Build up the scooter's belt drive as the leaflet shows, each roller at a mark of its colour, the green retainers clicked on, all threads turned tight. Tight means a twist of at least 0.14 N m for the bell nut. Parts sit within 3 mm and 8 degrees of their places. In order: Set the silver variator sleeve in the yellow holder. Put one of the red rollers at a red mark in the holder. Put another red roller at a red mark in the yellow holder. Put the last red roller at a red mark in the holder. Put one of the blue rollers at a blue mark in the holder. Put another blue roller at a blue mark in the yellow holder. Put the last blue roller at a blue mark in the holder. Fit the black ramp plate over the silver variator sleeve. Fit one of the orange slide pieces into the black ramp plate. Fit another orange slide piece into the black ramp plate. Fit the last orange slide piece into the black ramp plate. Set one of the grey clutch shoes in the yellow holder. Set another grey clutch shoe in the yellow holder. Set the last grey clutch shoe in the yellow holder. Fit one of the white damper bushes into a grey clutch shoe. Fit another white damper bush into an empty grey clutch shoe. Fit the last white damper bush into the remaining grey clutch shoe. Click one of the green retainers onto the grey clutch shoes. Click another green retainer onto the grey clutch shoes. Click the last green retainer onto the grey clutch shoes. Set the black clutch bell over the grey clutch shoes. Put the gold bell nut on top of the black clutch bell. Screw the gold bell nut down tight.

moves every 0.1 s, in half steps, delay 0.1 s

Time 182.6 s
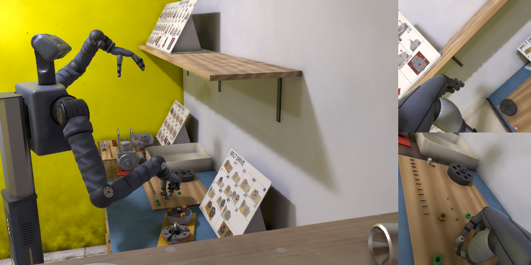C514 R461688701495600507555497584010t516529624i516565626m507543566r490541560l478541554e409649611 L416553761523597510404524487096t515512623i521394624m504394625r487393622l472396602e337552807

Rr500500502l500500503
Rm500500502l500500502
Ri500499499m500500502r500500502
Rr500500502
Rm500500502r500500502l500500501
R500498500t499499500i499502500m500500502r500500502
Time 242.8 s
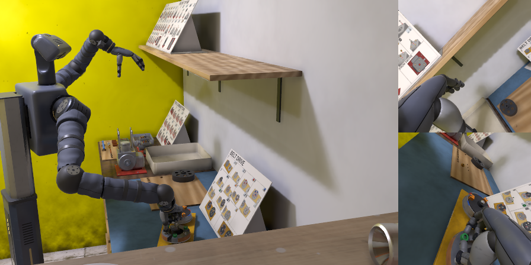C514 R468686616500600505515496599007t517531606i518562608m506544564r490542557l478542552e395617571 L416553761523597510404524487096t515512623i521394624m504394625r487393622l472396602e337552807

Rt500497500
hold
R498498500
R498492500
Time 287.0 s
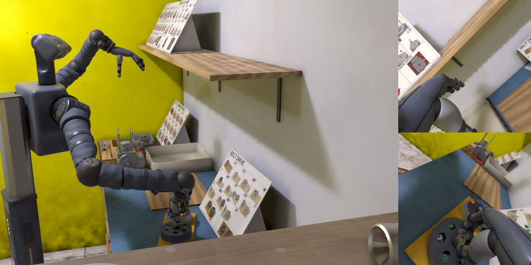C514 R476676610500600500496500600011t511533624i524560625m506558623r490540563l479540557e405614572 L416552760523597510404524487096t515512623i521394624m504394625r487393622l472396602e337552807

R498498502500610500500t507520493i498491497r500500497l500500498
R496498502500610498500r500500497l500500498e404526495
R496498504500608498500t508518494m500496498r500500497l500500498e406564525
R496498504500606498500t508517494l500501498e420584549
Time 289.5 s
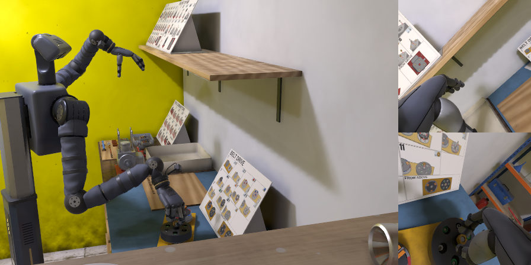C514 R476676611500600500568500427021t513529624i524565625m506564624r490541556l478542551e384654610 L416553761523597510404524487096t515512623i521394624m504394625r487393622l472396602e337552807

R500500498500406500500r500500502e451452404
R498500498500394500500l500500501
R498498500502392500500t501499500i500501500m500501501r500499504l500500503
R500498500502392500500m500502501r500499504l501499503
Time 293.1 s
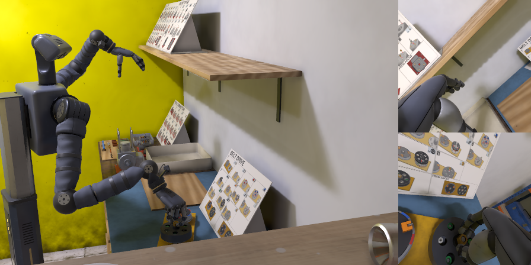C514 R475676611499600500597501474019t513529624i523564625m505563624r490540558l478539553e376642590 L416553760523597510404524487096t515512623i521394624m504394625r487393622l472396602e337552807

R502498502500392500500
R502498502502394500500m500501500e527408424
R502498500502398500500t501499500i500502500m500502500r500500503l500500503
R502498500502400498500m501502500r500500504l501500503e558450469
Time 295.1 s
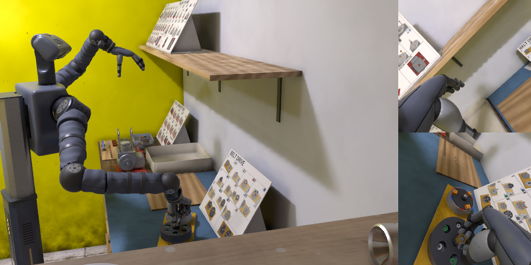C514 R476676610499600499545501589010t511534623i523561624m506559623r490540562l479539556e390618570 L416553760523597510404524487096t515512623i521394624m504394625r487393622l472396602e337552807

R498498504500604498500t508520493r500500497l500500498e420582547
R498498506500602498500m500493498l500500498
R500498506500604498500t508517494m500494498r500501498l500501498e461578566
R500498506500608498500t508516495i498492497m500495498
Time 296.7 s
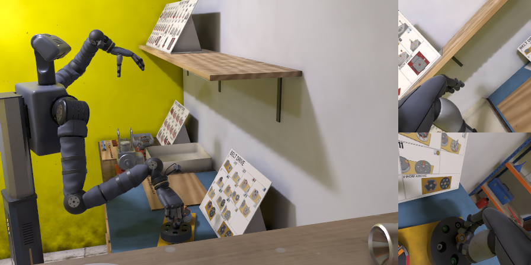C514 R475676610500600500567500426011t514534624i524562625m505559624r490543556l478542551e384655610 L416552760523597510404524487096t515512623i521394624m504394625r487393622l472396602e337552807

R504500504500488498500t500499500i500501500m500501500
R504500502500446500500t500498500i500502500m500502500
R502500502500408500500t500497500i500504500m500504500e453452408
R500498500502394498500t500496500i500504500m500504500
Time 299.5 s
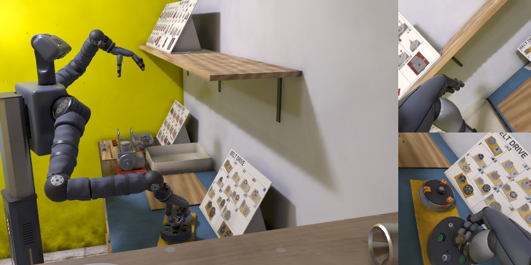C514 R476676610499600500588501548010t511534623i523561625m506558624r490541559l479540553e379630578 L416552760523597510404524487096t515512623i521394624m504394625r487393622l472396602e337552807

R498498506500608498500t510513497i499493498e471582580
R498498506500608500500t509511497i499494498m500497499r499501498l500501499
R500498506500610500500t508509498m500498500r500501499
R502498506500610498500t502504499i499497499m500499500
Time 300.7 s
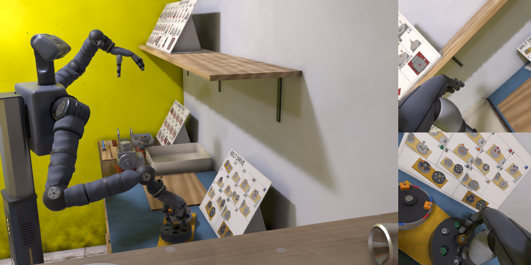C514 R475676611499600499596501527021t511529623i523566625m505563623r490541558l478540552e377635581 L416553761523597510404524487096t515512623i521394624m504394625r487393622l472396602e337552807

R502498498502396500500t502499501m500502501r500500502l501499503e547426442
R500498498502396498500i500501500l501499504
R500500500502394500500t503499501m501503501r500499505l500500503
R502500500502392500500m501502501l500500502
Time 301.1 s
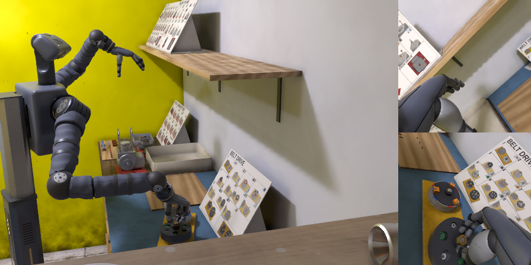C514 R475676611500600499549501587023t513527624i523566625m506565624r490541560l479539556e390622572 L415552760523597510404525487096t515512623i521394624m504394625r487393622l472396602e337552807

R502498502502392500500r500500504l501499502
R500498502502392500500t501500500r500501503l501499503
R500498500500392500500t501502500i500499500m500499500r500500503l500500503
R500498500500392500500t501505500i500496500m500496500
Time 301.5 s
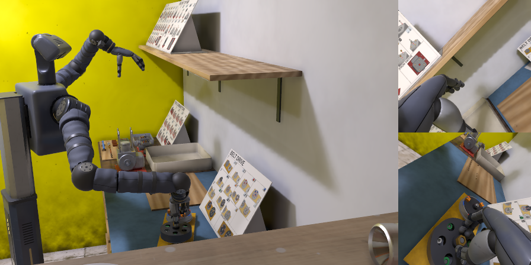C514 R475676611500600500469500595024t515527624i523566625m506566625r491541565l479538559e411614575 L416553761523597510404524487096t515512623i521394624m504394625r487393622l472396602e337552807

R500498500500396500500m500496500
R500498500500458500500t500499500i500496500m500496500
R500500502500544500500t499504499i500500499m500500499
R496502502500594500500t500511497i500497499m500497499r499500498l501500498
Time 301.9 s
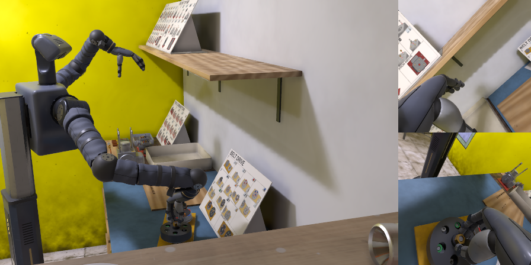C514 R476676611500600500445500584019t515528625i523562625m506562625r491540566l478539560e418611577 L416553761523597510404524487096t515512623i521394624m504394625r487393622l472396602e337552807

R496500498500608500500t502520494i499493498m499494497r500500497
R498500498500610500500t503523492i499492498m499492497r500500497l501500497
R498498502500610498500i499493497r500500497
R498498504500608498500t506520493i499490497m500494498r500500497l501500497
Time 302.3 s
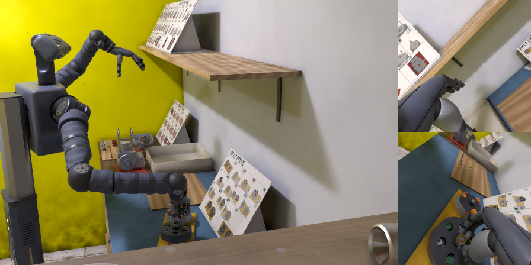C514 R476676610499600499523501597011t511534623i523560624m505558623r490540563l479539557e397618572 L416552760523597510404524487096t515512623i521394624m504394625r487393622l472396602e337552807

R498498504500608498500r500500497
R498498504500606498500t508520493r500500497l500500498e416546521
R498498504500602498500r500500497l500500498e430562539
R498498504500602498500t508518494i498491497l500501498
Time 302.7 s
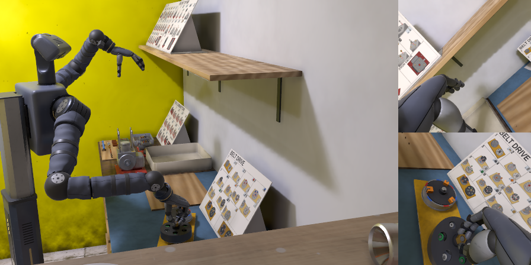C514 R475676610499600500585501553010t511534623i524560625m506559624r491540559l479539554e380628576 L416552760523597510404524487096t515512623i521394624m504394625r487393622l472396602e337552807

R500498504500606498500e465580570
R500498506500610498500t508516495i498492497m500495498r499501499l500501499
R500498506500610498500t508514495m500496498l500501499
R502498504500610500500t508513496i498492497r500501499
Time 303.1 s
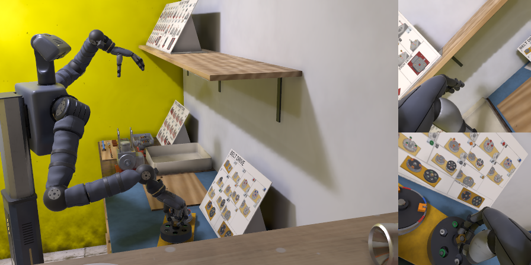C514 R475676610500600500597500476010t512534623i524561625m506559624r490540558l479540552e376645593 L415552760523597510404524487096t515512623i521394624m504394625r487393622l472396602e337552807

R502498504500610500500m500497498r500501499l500501499
R502496506498584498500t507515495i498491497m500496499r500501499
R502496504498542500500t507517494i498490496r500501499l500501499
Rt507518494i498489496m500495498r500502499
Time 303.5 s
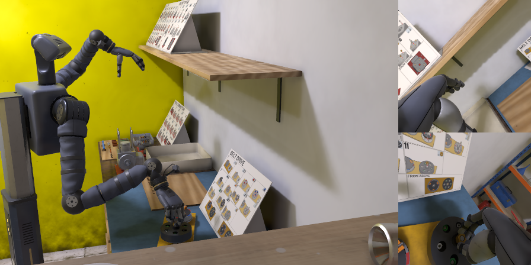C514 R475676610500600500567500426011t513534623i524561625m506558624r490541556l478541551e384655610 L416553761523597510404524487096t515512623i521394624m504394625r487393622l472396602e337552807

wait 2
Rt503509497i499494498m500498499
R504498504t499500500i500499500m500500501r500499500
Rt500498500i500501500m500502500
Rt501497500i500503500m500503500
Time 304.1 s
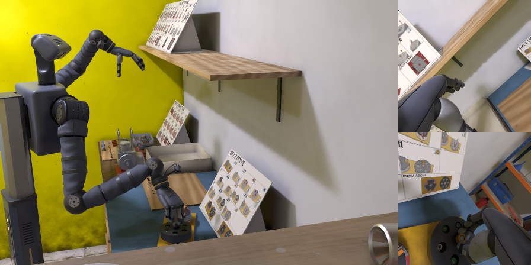C514 R475676610499600500567501425013t512533624i524562625m506559624r490542556l478542551e385655611 L416552760523597510404524487096t515512623i521394624m504394625r487393622l472396602e337552807

Rt501497500i500504500m500504500
hold
Ri499500500
Ri500499500
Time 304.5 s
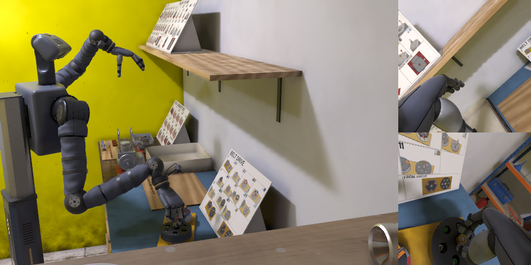C514 R476676611500600500567500426020t513530624i524566625m506563624r490542556l478542551e385655611 L416553761523597510404524487096t515512623i521394624m504394625r487393622l472396602e337552807

R500500500500476498500
R500500500500432500500m500500499e457468430
R498500498500402500500
R498500498500392500500
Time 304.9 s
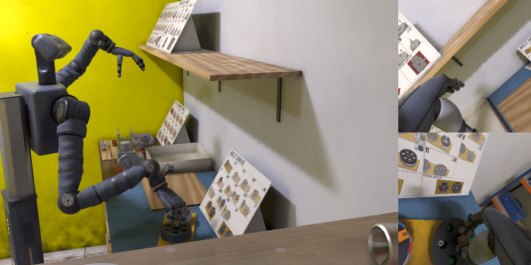C514 R476676611499600500592500461019t513529624i524565625m506563624r490542556l478542551e378648598 L416553761523597510404524487096t515512623i521394624m504394625r487393622l472396602e337552807

R500498498502392500500t501499500m500502501r500499502l500499501
R500498500502392500500t501498500i500501500r500499503l501497503
R500498500502394498500m500503501r500499507l501498505
R502498498502398498500t501498501i500502501e539422438
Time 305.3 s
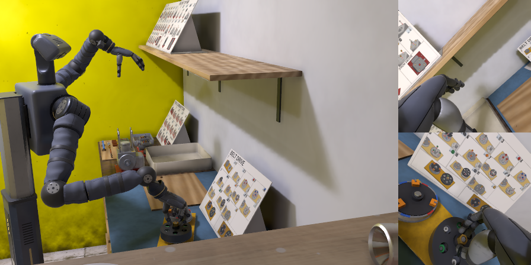C514 R475676611499600499592501540022t514528624i524565625m506565625r491541559l479539554e378629577 L416553761523597510404524487096t515512623i521394624m504394625r487393622l472396602e337552807

R502498498502400500500l500500502
R502498500502400500500i500501500r500500502l500500502
R502500500502398500500r500500502
R502500500502394500500l500500502
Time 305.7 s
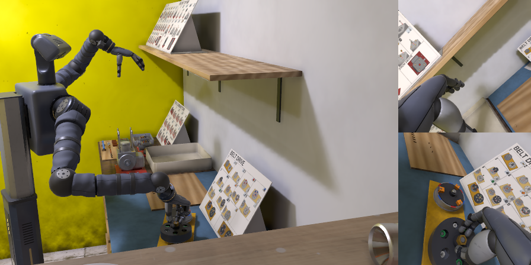C514 R475676611500600500539501592025t514526625i524567625m506567625r491540564l479539557e393619571 L416552761523597510404524487096t515512623i521394624m504394625r487393622l472396602e337552807

R500498500502392500500r500500502l500500502
R500498502500392500500
R500498502500392500500t501506499i500496500m501496500l501500502
R500498500500392500500
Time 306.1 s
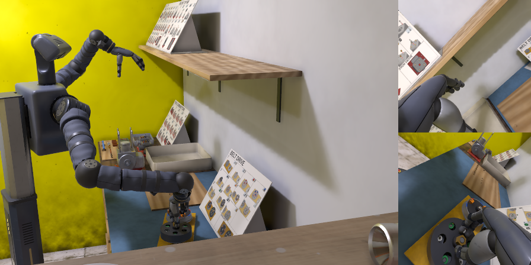C514 R475676611500600500459500591024t515527625i524566625m506566625r491540566l479539559e415612576 L416553760523597510404525487096t515512623i521394624m504394625r487393622l472396602e337552807

R500498498500420500500t500501499i500496500m500496500
R500498498500502500500t500502500i499500500m500501500
R498502500500574500500t500507498i499498499m500499499r499500499l500500499
R496502500500604500500t501516496i499494498m500495498r499500497l500500497
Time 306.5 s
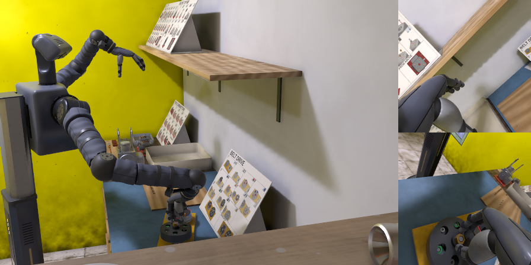C514 R476676611500600500453500588018t514530624i523563625m506563625r490540566l479539560e417611576 L416553761523597510404524487096t515512623i521394624m504394625r487393622l472396602e337552807

R496500498500610500500t503522492i499490497m499491496r500500497
R496498500500610500500r500500497l501500497
R498498504500608498500t505520493i499491497m500494498r500500497l501500498
R498498504500608498500m500494498l501500498
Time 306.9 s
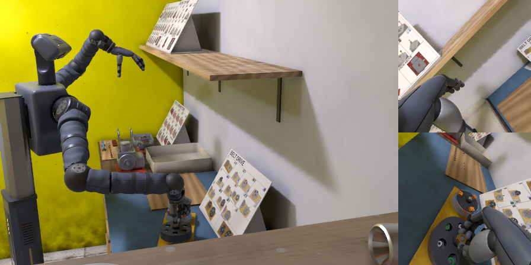C514 R476676610499600499532501595011t512533623i523560624m506559623r490540562l479539556e395618571 L416553760523597510404524487096t515512623i521394624m504394625r487393622l472396602e337552807

R496498504500608498500r500500497l500500498e406554519
R498498504500608498500t506519493l500500498e416582547
R498498504500606498500e435582559
R498498506500606498500r500501497l500501498
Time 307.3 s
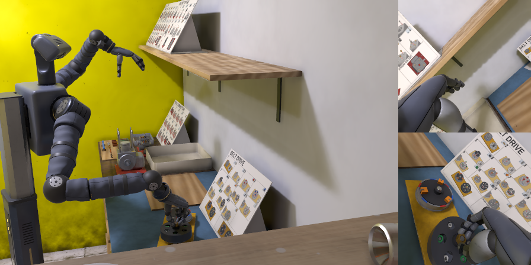C514 R475676610499600500590501543011t512534623i524560624m506559623r490540559l479540554e378631578 L416552760523597510404524487096t515512623i521394624m504394625r487393622l472396602e337552807

R500498506500608498500
R500498506500610498500
R502498506500610500500t504513496i499493498m500496498
R502498504500610500500t501504499i500498499m500499499r500500501
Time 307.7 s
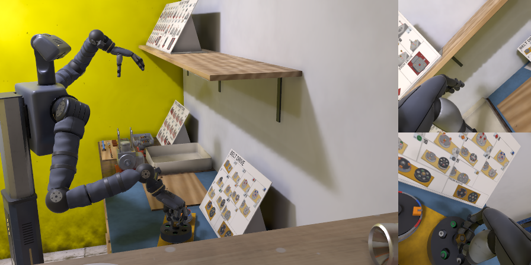C514 R475676610499600500593501464011t512534623i524561624m506559623r490541557l479540552e377648598 L415552760523597510404524487096t515512623i521394624m504394625r487393622l472396602e337552807

R502496504498590498500t500499500i500501500m500501500l500500501
R502498504498520500500t500498500i500502500m500502500
R502498502500450500500t501497500i500503500m500503500
R500498500500418500500
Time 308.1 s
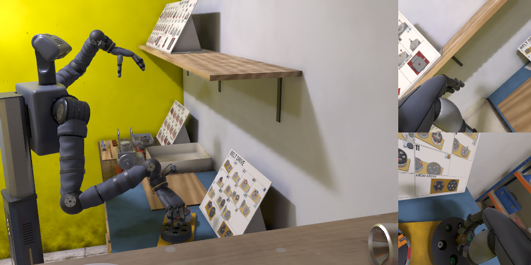C514 R476676611499600500585500447017t511531623i524563624m506562624r490541558l478541553e380652604 L416553761523597510404524487096t515512623i521394624m504394625r487393622l472396602e337552807

R500498500500414500500i500501500
R500498500500414498500
R502500502502412498500t503503501i500498501m500503502r500499508l501499507
R500498502502412500500
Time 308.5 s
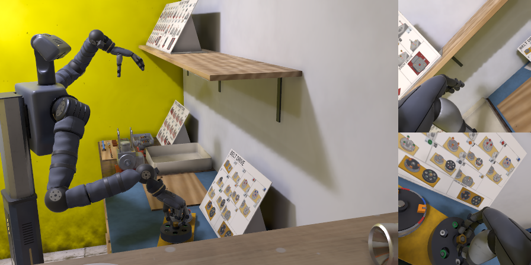C514 R475676611500600500599500510019t513530624i524564625m506564624r490540560l479540555e376639586 L416553761523597510404524487096t515512623i521394624m504394625r487393622l472396602e337552807

R500498498502430500500t502498501i500497501
R502498498502494498500t501503499i499500499m500498499l500500501
R502500500500556498500t501510497i499497498m500495498r500501498l500500498
R500500504500582500500t502519493i499494497m500491496r500500497
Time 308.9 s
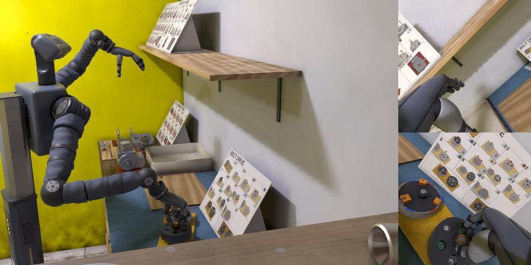C514 R475676610500600500598500519017t515531624i523561625m506564624r490540565l479539559e376635582 L416552760523597510404524487096t515512623i521394624m504394625r487393622l472396602e337552807

R500498504500588500500t503521493i499492498m500491497l501500497
R502498500498588500500i499492497r500500497
R504496500498588500500i498492497m499491497r500500497l501500498
R502498500498588500500t502518493i498491497r500500497l500500498
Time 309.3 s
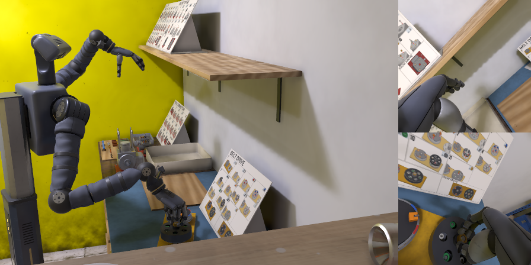C514 R475676611499600500590501456012t515534623i523560624m506562624r491540562l479539556e378649600 L416553761523597510404524487096t515512623i521394624m504394625r487393622l472396602e337552807

R502496500498580498500t502519493r500500497l500500498
R500496500498548498500l500500498
R500496500500518500500m500491496r500501497l500501498
hold
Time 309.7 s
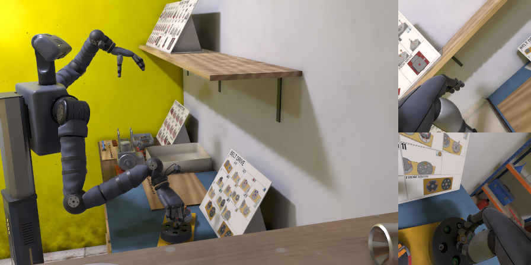C514 R476676611500600500567500426011t515534623i523560624m505562624r491540558l479540553e384655611 L416553761523597510404524487096t515512623i521394624m504394625r487393622l472396602e337552807

Rt501513496i499494498m500493497l500501498
Rm500494498r499501499
Rt501512497i499495499
Rt501506498i500497499m500497499
R500498500t500500499i500500499m500500499r501499500l500500501
R502498500500474500500t500499500i500501500m500501500
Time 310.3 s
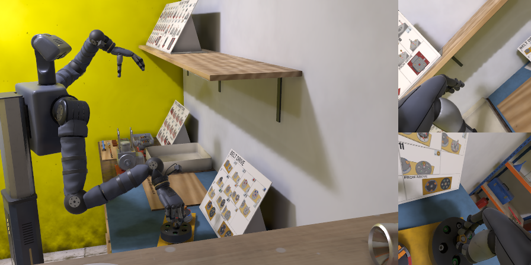C514 R476676611500600500567500425013t515533624i523560625m506562625r490541557l478541552e385655611 L416553761523597510404524487096t515512623i521394624m504394625r487393622l472396602e337552807

R500498500500436500500t500498500i500503500m500503500
R498500500500412500500t500498500i500504500m500504500
R498500500500404500500m500502500
R498500498500404500500t500499499i500501500
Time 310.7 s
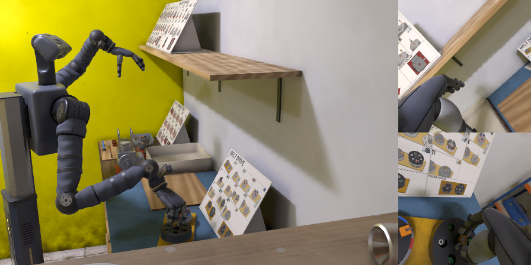C514 R476676611500600500594500466019t515530624i523563624m506566624r491540557l478541552e377646595 L416553761523597510404524487096t515512623i521394624m504394625r487393622l472396602e337552807

R498500498502404500500
R498500500502404500500t500498500i500501501r500499502l500500502
R498500500502404500500i500502501m500501501r499501505l500500503
R498500498502406500500t500498501i500503501r499500505l500500503e541430446
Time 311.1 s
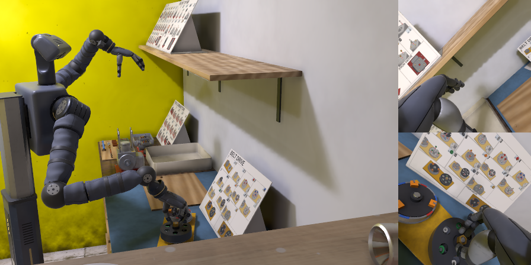C514 R475676611500600499593501537021t515529623i523565625m506566624r491540558l478541553e379628576 L416553761523597510404524487096t515512623i521394624m504394625r487393622l472396602e337552807

R500500498502406500500t500498501r499499504l500500503
R500500498502404500500m501501500r500500502
R500500498502404500500r500500502l500500502
R500498500502404500500r500500502
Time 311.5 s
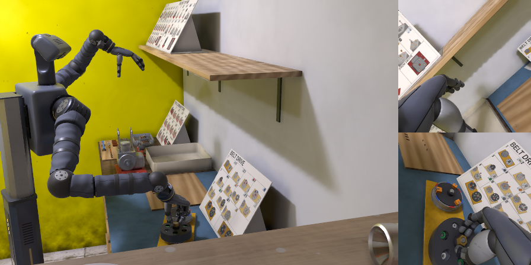C514 R475676611500600499546501589025t515526624i523567625m506567625r490540563l478541557e393619572 L416553761523597510404524487096t515512623i521394624m504394625r487393622l472396602e337552807

R500498500500404500500r500500502
R500500500500406500500r500500502l501498502
R500500500500406500500t500501500i500499500m500499500
R502500498500430500500t500505500i500495500m500495500
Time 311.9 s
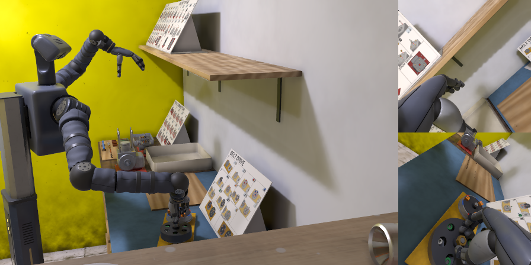C514 R475676611500600500476500597026t515526624i523567625m507567625r490540566l479540559e412613575 L416553761523597510404524487096t515512623i521394624m504394625r487393622l472396602e337552807

R502498498500468500500
R498500498t500505500i500495500m500495500
Rt500499500i500495500m500495500
Rt500499500i500495500m500495500
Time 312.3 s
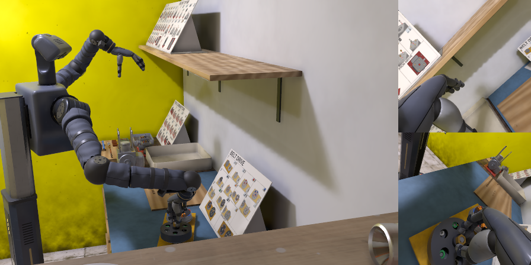C514 R475676610500600500454500589016t514530625i523562626m507562625r490540566l479539560e416612576 L416553761523597510404524487096t515512623i521394624m504394625r487393622l472396602e337552807

Rt501501500i500498500m500499500
Rt501511497i499496498m499496497r500501499l500500499
Rt502520494i499492497m499492496r500500497l500500497
Rt502524492i498489496m499489495l501500497
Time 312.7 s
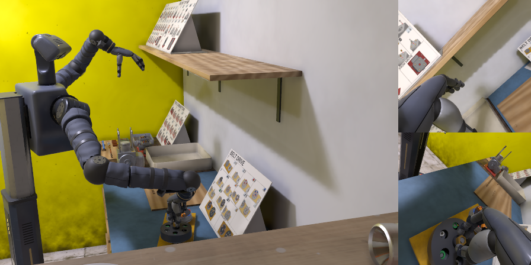C514 R475676611500600500454500589014t515531624i523559625m506561625r490540565l479539559e416612576 L416553761523597510404524487096t515512623i521394624m504394625r487393622l472396602e337552807

Rr500500497
R500500502500518500500i498490496m500488495r500500497l501501497
R500500504500546500500r500500497
R500500502500564500500r500500497l500500498
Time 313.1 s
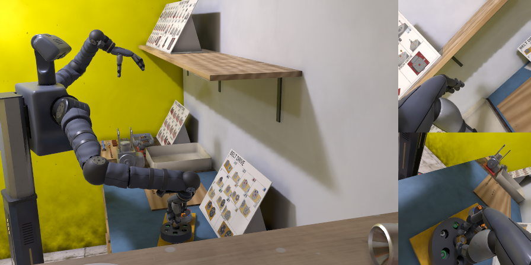C514 R475676610500600500463500593011t515532624i524558625m506560625r490540561l479539555e411613575 L416553761523597510404524487096t515512623i521394624m504394625r487393622l472396602e337552807

R500500502500570500500t502522492m499489495r500500497l500500498
R500500502500570500500t501519494i498493498m499490496l500500498
R500500502500570498500t501517495i499494498m499491497r500501498l500501498e430516489
R500500502500570498500
